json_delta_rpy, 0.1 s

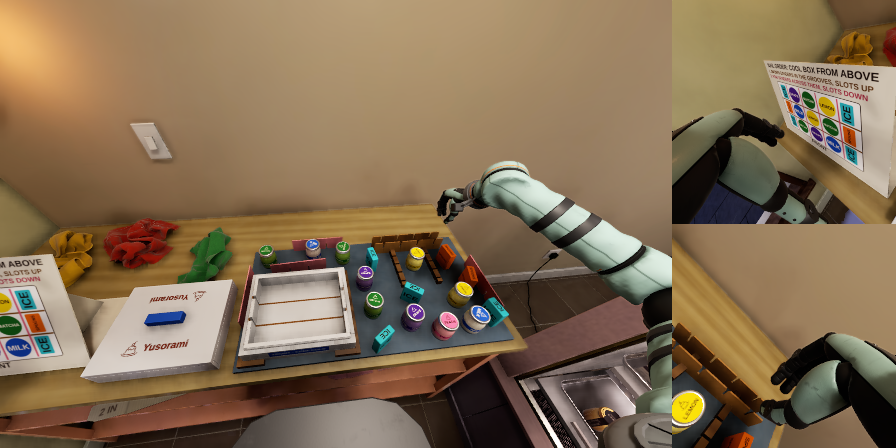R 535 -362 231, 5 0 -100, 100 0 5, 18, tips 13 24 105, 18 54 106, 3 54 105. L 303 573 325, 0 0 -100, -26 -97 0, 81, tips 13 10 103, 18 -89 104, 3 -90 105. Base. Camera 99 -9 646, 72 -8 -69, -10 -99 0

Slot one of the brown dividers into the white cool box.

{"right": {"position": {"x": 19.4, "y": 9.2, "z": -9.3}, "rotation": {"roll": 0.0, "pitch": -0.2, "yaw": 0.0}, "grip": 0.01}}
